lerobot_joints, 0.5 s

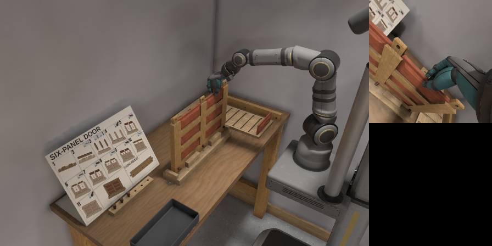R joints -45 3 -43 103 5 37 -3, 521 43 290, 2 3 -100, 100 5 3, 6, tips 13 29 105, 18 48 106, 4 47 105. Torso joints 588. Base. Camera -109 1132 979, 49 -67 -56, -81 -59 0
{"j1.pos": -44.8, "j2.pos": 2.6, "j3.pos": -42.9, "j4.pos": 102.8, "j5.pos": 5.4, "j6.pos": 36.9, "j7.pos": -2.7, "grip.pos": 7, "thumb_x.pos": 12.6, "thumb_y.pos": 29.2, "thumb_z.pos": 105.1, "index_x.pos": 17.7, "index_y.pos": 47.6, "index_z.pos": 106.0, "middle_x.pos": 3.8, "middle_y.pos": 47.0, "middle_z.pos": 105.2, "t1.pos": 588.3, "forward.pos": 0.0, "left.pos": 0.0, "turn_left.pos": 0.0}

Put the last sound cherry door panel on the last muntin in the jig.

{"j1.pos": -43.4, "j2.pos": 1.1, "j3.pos": -44.0, "j4.pos": 97.1, "j5.pos": 1.3, "j6.pos": 43.5, "j7.pos": 2.2, "grip.pos": 24, "thumb_x.pos": 12.6, "thumb_y.pos": 20.7, "thumb_z.pos": 105.1, "index_x.pos": 17.0, "index_y.pos": 57.3, "index_z.pos": 105.8, "middle_x.pos": 3.7, "middle_y.pos": 56.8, "middle_z.pos": 105.0, "t1.pos": 588.3, "forward.pos": 0.1, "left.pos": -0.2, "turn_left.pos": 0.0}
